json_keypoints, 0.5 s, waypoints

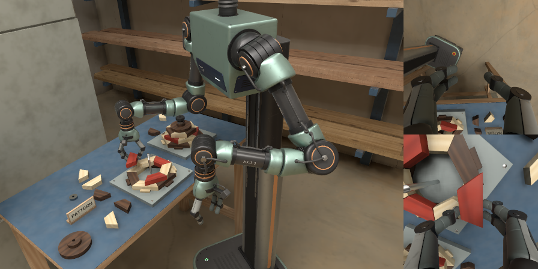R 417 -251 97, 0 0 -100, 92 -40 0, 36, tips 0 -26 145, 12 27 147, -12 27 147. L 292 314 181, 0 0 -100, 91 41 0, 48, tips 0 33 146, 12 -32 147, -12 -32 147. Base. Camera 556 985 883, -31 -81 -50, -92 39 -6
{"right": {"points": [416.8, -250.7, 216.5, 391.6, -239.7, 96.5, 442.5, -262.0, 96.6], "thumb": [0.0, -25.7, 145.2], "index": [11.5, 26.9, 146.8], "middle": [-11.5, 27.1, 146.6]}, "left": {"points": [291.8, 313.3, 300.8, 322.8, 327.8, 180.9, 260.8, 299.7, 180.8], "thumb": [0.0, 33.3, 145.6], "index": [11.5, -32.0, 147.0], "middle": [-11.5, -31.8, 147.0]}, "base": [0.0, 0.0, 0.000]}

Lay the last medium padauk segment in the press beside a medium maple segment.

{"right": {"points": [417.7, -218.6, 208.5, 400.8, -208.6, 88.4, 436.0, -229.0, 88.6], "thumb": [0.0, -17.4, 143.1], "index": [11.5, 20.0, 145.4], "middle": [-11.5, 20.2, 145.3]}, "left": {"points": [291.5, 313.1, 300.9, 322.8, 327.7, 180.9, 260.5, 299.5, 180.8], "thumb": [0.0, 33.4, 145.9], "index": [11.5, -32.3, 147.0], "middle": [-11.5, -32.1, 147.1]}, "base": [-0.1, 0.1, 0.000]}
